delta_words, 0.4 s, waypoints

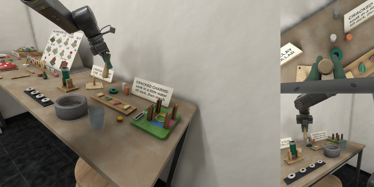R -145 173 670, 38 90 20, 46 0 -89, 20. Base. Camera 1114, 4 43 90, 100 -9 0

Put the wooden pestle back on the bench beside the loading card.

R right 41 down 7 away 105 tipaway 3 cw 14 tipright 7 close 11 B500500500
